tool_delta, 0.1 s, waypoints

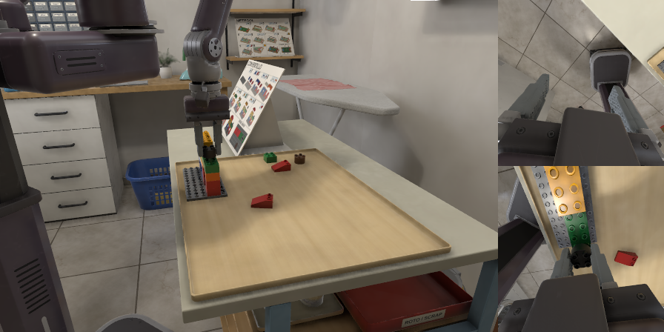R -97 248 734, -1 100 -1, 97 1 22, 30. L -411 51 1130, 0 100 -1, 68 0 -73, 94. Base. Camera 362, -1 37 93, 100 2 0

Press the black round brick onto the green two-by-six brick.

R499500506500500500489 L500500500500500501500 B500500501
